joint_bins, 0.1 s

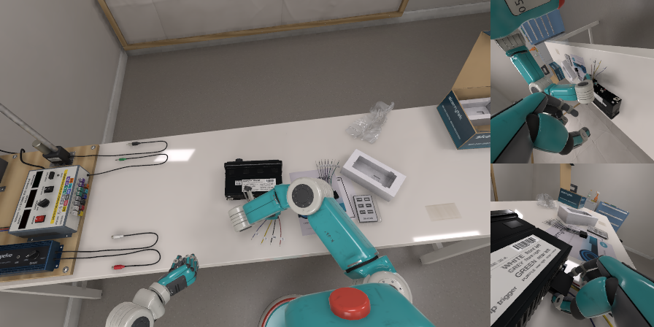R joints 100 28 -131 84 -96 99 29, 353 -245 14, 30 -46 -84, -79 -61 4, 15, tips 11 13 82, 10 47 83, 4 30 41, -7 28 37, -14 27 34. L joints 81 46 -58 100 -63 61 71, 384 35 202, 64 -55 -53, 69 72 9, 10, tips 10 -17 82, 10 -45 82, 4 -29 49, -7 -26 44, -14 -26 40. Torso joints 351. Camera 181 4 808, 36 -33 -87, -77 -64 -7

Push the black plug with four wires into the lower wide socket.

129 129 128 128 128 127 126 1 127 127 129 128 128 128 128 128 128 128 128 128 128 128 128 128 128 128 128 128 128 128 40 128 128 128 128 128 128 128 128 128 128 128 128 128 128 128 128
